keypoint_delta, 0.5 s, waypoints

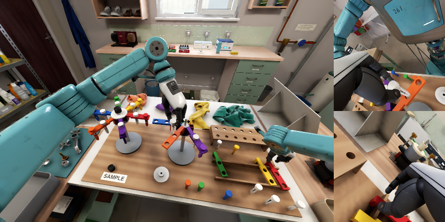R 505 559 287, 0 100 0, 100 0 -2, 13, tips 15 27 124, 15 66 125, 6 44 75. L 22 302 300, 0 100 0, -64 0 77, 8, tips 15 -31 124, 15 -64 125, 7 -44 65. Base. Head 8 41. Camera 630, 0 65 76, 100 0 0

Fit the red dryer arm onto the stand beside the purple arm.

R500500500t500501500i500500500m500500500 L508506503506501494494501506t500495498i501505499m500500500 B500500500
